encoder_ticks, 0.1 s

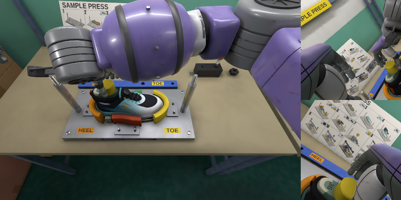R joints 115 2 -93 107 48 -95 105, 451 135 176, 6 5 -100, 100 0 6, 54, tips 15 11 125, 21 81 125, 4 81 126, -12 81 122. L joints 132 112 -84 132 114 -53 -16, 367 313 317, 28 -20 -94, -77 54 -35, 35, tips 15 -22 125, 21 -72 125, 4 -72 125, -12 -72 122. Torso joints 424. Base. Head 0 54. Camera 161 0 496, 58 0 -81, 0 -100 0
3360,2071,986,3260,2593,966,3241,54,15,11,125,21,81,125,4,81,126,-12,81,122,3551,3325,1092,3555,3342,1442,1867,35,15,-22,125,21,-72,125,4,-72,125,-12,-72,122,424,0,0,2048,2048,2667

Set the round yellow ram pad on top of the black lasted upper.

3361,2071,988,3260,2595,965,3240,54,15,12,125,21,81,125,4,81,126,-12,82,122,3551,3325,1092,3555,3342,1442,1867,36,15,-22,125,21,-72,125,4,-72,125,-12,-72,122,424,0,0,2048,2049,2667
